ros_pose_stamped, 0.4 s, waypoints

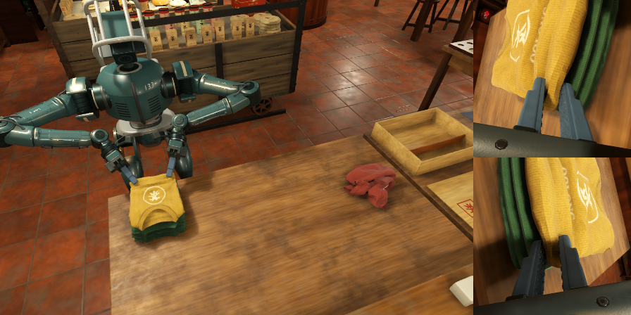R 437 -69 887, 74 43 -51, 58 -1 82, 16. L 444 59 886, 74 -43 -52, -58 -1 -82, 17. Base. Camera 1263 74 1691, -70 21 -68, 31 95 -2
right_pose: {position: {x: 0.4367, y: -0.0691, z: 0.8867}, orientation: {x: 0.543, y: 0.680, z: 0.459, w: 0.178}}
right_gripper: {position: 0.0162}
left_pose: {position: {x: 0.4443, y: 0.0594, z: 0.8863}, orientation: {x: -0.544, y: 0.681, z: -0.456, w: 0.180}}
left_gripper: {position: 0.0166}
base: {forward: 0.0000, left: 0.0000, turn_left: 0.000}

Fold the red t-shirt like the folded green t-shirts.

right_pose: {position: {x: 0.4378, y: -0.0699, z: 0.8907}, orientation: {x: 0.546, y: 0.681, z: 0.456, w: 0.174}}
right_gripper: {position: 0.0263}
left_pose: {position: {x: 0.4451, y: 0.0601, z: 0.8906}, orientation: {x: -0.547, y: 0.683, z: -0.452, w: 0.174}}
left_gripper: {position: 0.0236}
base: {forward: 0.0000, left: -0.0001, turn_left: 0.000}
